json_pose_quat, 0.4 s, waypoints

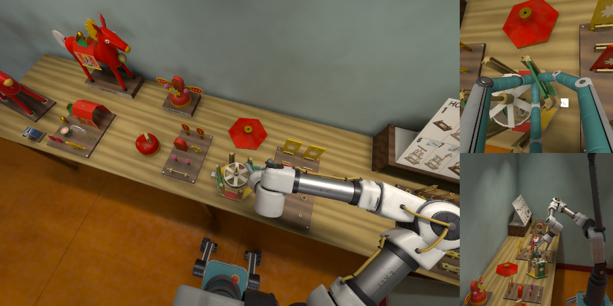R 549 -16 127, 57 19 -80, -41 -78 -48, 0, tips 0 -6 198, 7 4 200, -4 1 199. Base. Camera 248 8 934, 40 10 -91, 23 -97 0
{"arm": {"position": [0.549, -0.016, 0.127], "rotation": [0.186, -0.906, 0.279, -0.260], "gripper": 0.000, "thumb": [0.000, -0.006, 0.198], "index": [0.007, 0.004, 0.200], "middle": [-0.004, 0.001, 0.199]}, "base": [0.000, 0.000, 0.000]}

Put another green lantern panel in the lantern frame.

{"arm": {"position": [0.548, -0.016, 0.113], "gripper": 0.020, "thumb": [0.000, 0.009, 0.192], "index": [-0.017, -0.011, 0.188], "middle": [0.018, -0.009, 0.188]}}
